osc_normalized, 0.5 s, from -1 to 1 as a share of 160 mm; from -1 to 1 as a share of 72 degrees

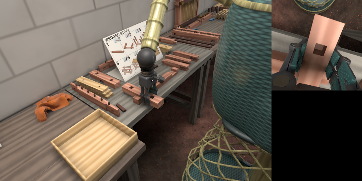R 450 190 840, 0 -1 -100, -4 100 -1, 50. Base. Camera -70 739 1438, 61 -54 -59, -71 -70 -10

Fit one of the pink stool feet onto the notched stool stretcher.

[0.002, 0.000, -0.086, 0.000, 0.003, 0.007, 0.29, 0.000, 0.000, 0.000]
